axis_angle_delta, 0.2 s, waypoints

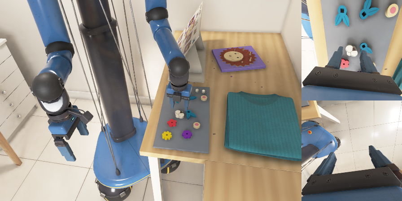R 430 -301 203, 9 4 -99, 76 -64 5, 94. L 346 148 61, -9 8 -99, 75 66 -1, 50. Base. Camera 977 -297 794, -67 33 -67, 50 86 -8

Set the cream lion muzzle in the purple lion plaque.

right position: 0.0 0.0 0.0
left position: 0.2 -0.1 0.1; rotation: 0.00 0.13 0.99 30.6
base: 0.0 0.0 -0.1
